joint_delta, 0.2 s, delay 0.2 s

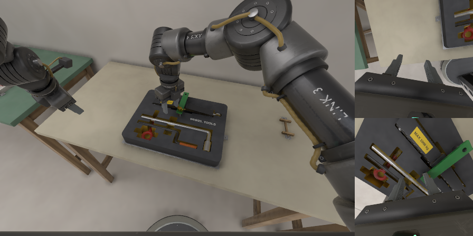R joints 106 -13 -125 64 -60 31 -52, 581 29 119, 0 0 -100, 67 -74 0, 49. L joints 129 52 -124 127 -71 -4 -60, 497 361 220, 37 6 -93, -61 -74 -29, 58. Torso joints 765. Base. Head 0 50. Camera 126 1 596, 64 0 -77, 0 -100 0

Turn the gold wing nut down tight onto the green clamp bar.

R518564498595525468371501 L501500500501499501502500
